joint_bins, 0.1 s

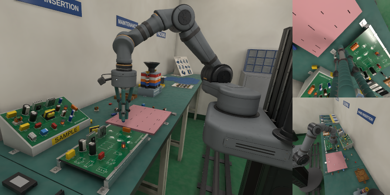R joints 57 -91 36 89 -18 65 110, 483 98 69, 0 0 -100, -100 5 0, 12. Torso joints 660. Base. Camera 152 669 353, 36 -89 -28, -92 -39 5

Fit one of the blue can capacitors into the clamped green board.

115 135 134 117 126 134 132 18 128 128 128 128
